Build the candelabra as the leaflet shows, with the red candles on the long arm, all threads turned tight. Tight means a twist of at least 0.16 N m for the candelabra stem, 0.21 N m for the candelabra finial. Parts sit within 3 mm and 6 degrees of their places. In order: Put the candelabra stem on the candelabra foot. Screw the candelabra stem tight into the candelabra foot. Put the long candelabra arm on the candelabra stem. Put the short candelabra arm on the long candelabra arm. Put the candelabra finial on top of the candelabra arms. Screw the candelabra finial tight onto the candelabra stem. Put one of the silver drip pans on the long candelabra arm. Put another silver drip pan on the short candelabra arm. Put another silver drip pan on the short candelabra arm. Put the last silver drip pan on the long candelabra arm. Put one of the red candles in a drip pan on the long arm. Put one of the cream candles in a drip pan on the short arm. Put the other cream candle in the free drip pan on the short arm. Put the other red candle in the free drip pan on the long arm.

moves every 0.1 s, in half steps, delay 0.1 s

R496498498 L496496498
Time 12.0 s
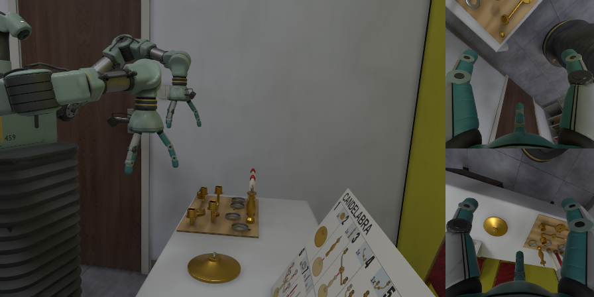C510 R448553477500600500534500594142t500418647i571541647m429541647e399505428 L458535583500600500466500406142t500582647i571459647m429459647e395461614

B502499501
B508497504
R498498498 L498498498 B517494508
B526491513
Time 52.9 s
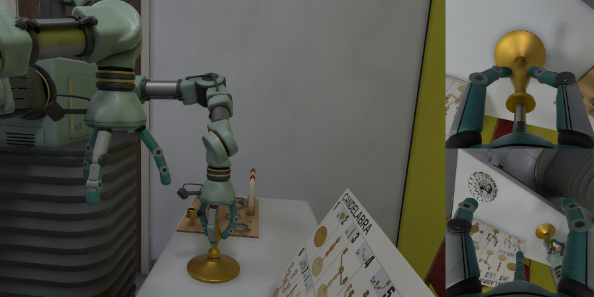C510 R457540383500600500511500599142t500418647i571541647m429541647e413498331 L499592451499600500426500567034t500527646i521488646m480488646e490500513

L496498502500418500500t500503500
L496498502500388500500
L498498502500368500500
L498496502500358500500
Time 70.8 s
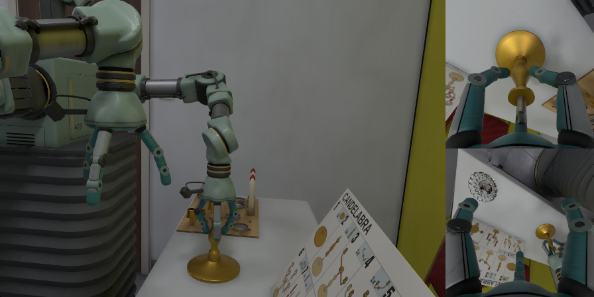C510 R457540383500600500511500599142t500418647i571541647m429541647e413498331 L499589451500600500414500550041t500530647i523484647m474490646e490498513

L498374504m495494500
L497378512500498500500
L493400532500496500500i501500500
L487430561502492500500
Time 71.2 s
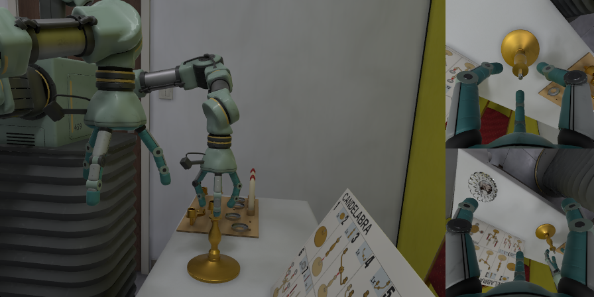C510 R457540383500600500511500599142t500418647i571541647m429541647e413498331 L499570451500600499414500550065t500541646i535479647m465480646e488485516

L482470591502488500500
L479500613500486500500
L475522629500484500500
L476530635500482500500
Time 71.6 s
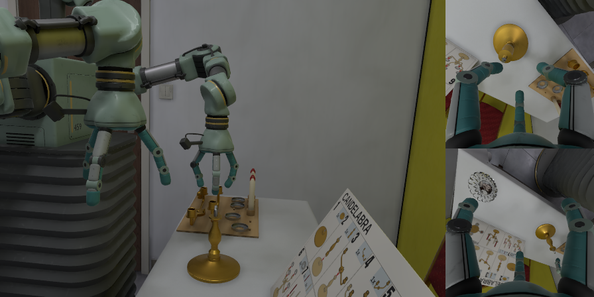C510 R457540383500600500511500599142t500418647i571541647m429541647e413498331 L496563465501600500410501545065t500541647i535479647m465480646e487478533

L474534637500482502500
L472534637500482502500
L472534637500482502500
L472534637500482500500
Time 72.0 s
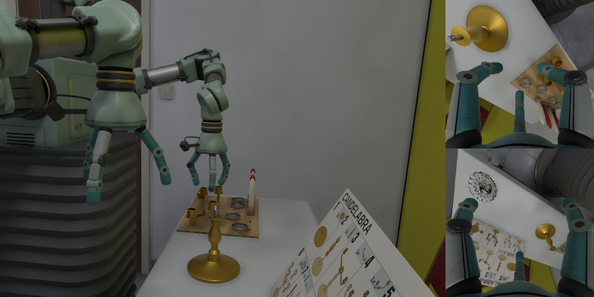C510 R457540383500600500511500599142t500418647i571541647m429541647e413498331 L492568488500600499406500535065t500541647i535479647m465480646e483480554

L474534637502482500500
L474534639502484500500
L474534637500484500500e435542629
L474534637500482500500e425556629
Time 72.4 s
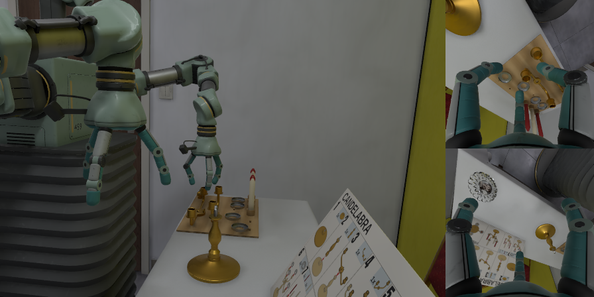C510 R457540383500600500511500599142t500418647i571541647m429541647e413498331 L488574510500600500403500526065t500541647i535479647m465480646e475484575

L474534635500482500500e415568626
L474534631502482500500e409560616
L477536615502486500500e414560596
L480542593502488500500e431550569
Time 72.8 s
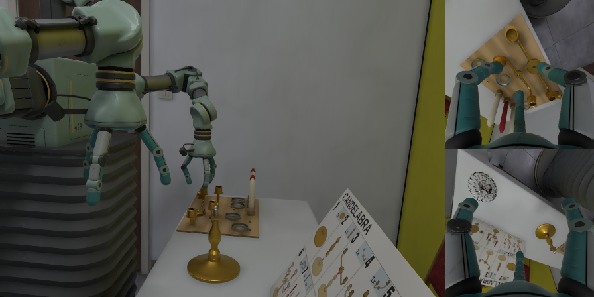C510 R457540383500600500511500599142t500418647i571541647m429541647e413498331 L485580529500600499401500517065t500541647i535479647m465480646e464492591

L487554565e458548540
L492564540502494500500e481538521
L495564520
L496552508
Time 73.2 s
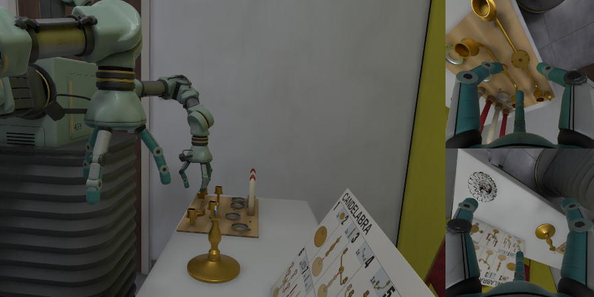C510 R457539383500600500511500599142t500418647i571541647m429541647e413498331 L482590543500600500401500512065t500541647i535479647m465480646e454502600

L498532502
hold
hold
hold
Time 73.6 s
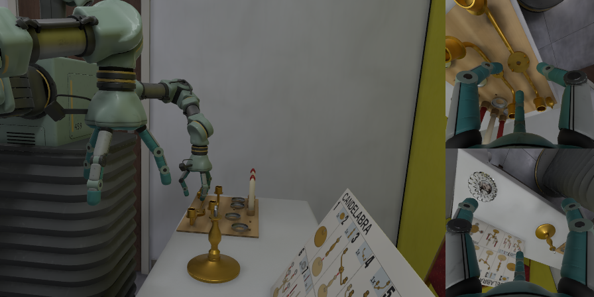C510 R457540383500600500511500599142t500418647i571541647m429541647e413498331 L482595543500600500401500511065t500541647i535479647m465480646e455504600

hold
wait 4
L500516498500502500500
L502534498500504500500
L502554498
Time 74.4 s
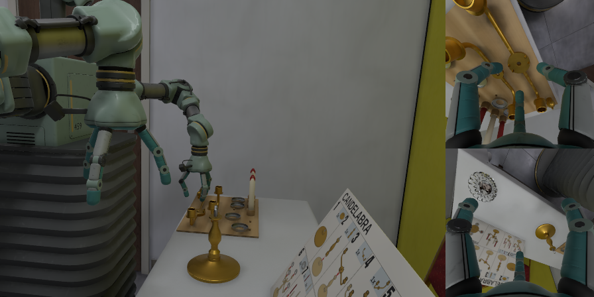C510 R457539383500600500511500599142t500418647i571541647m429541647e413498331 L482597543500600500401500512065t500541647i535479647m465480646e456505599

L502560500
L500556500
L498546500
L498536502
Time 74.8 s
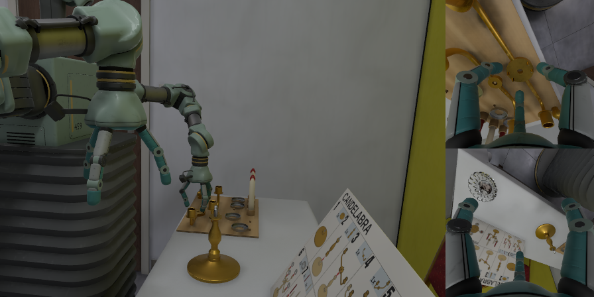C510 R457540383500600500511500599142t500418647i571541647m429541647e413498331 L483607543500600500401500513065t500541647i535479647m465480646e458510597

L498526502
L498516500
hold
hold
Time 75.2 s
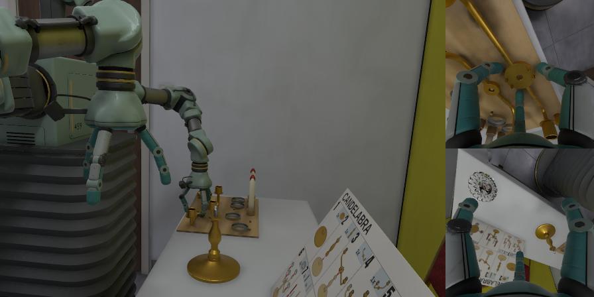C510 R457539383500600500511500599142t500418647i571541647m429541647e413498331 L482611543500600500401500513065t500541647i535479647m465480646e459512596

hold
Lt500496500i497502500m503502500
Lt500495500i496503500
Lt500495500i496503500m504502500
Lt500495500i496503500m504502500
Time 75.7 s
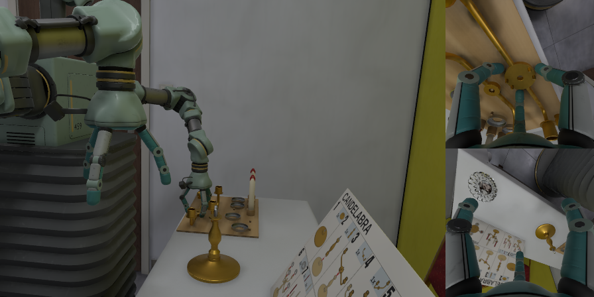C510 R457539383500600500511500599142t500418647i571541647m429541647e413498331 L482611543500600500401500513058t500536647i532481647m468481646e459512596

Lt500495500i496502500m504502500
Lt500501500i496502500m503502501
Lt500501500i496502500m503502501
Li496503500m499500500
Lt500490498i491505497m509505497
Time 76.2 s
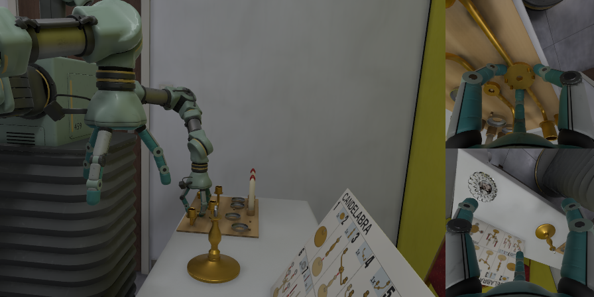C510 R457540383500600500511500599142t500418647i571541647m429541647e413498331 L483611543500600500401500513052t500536647i528484647m471483647e459512596

Lt500482495i481511492m520511492
Lt500476491i473515486m528516487
hold
hold
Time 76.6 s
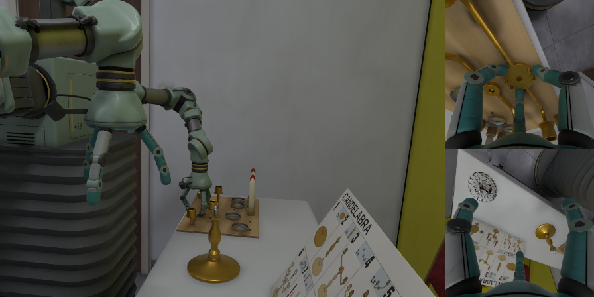C510 R457540383500600500511500599142t500418647i571541647m429541647e413498331 L482611543500600500401500513047t500532646i527485646m473484646e459512596

L498490500t500479492m526516487
L498482500
L498474500
L498466500
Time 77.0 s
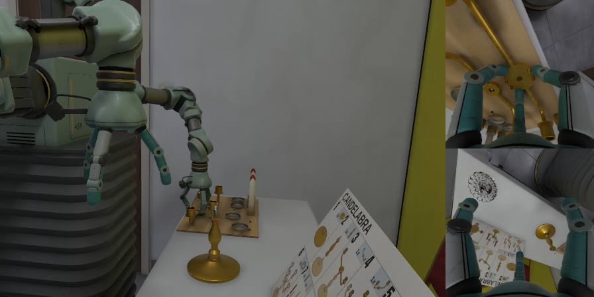C510 R457540383500600500511500599142t500418647i571541647m429541647e413498331 L482609543500600500401500513047t500532646i527485646m473483646e459511596

L500448496
L499426488
L505406468i473513487
L508396446
